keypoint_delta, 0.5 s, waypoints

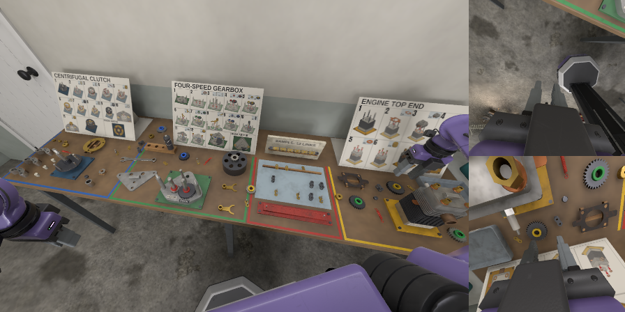R 644 533 380, -4 100 -1, -97 -4 25, 40. L -428 473 129, 0 100 1, 100 0 -2, 23. Base. Camera 633, 0 75 66, 100 0 0

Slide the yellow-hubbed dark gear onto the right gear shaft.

R522537500513497507511503497 L500500500 B500500500
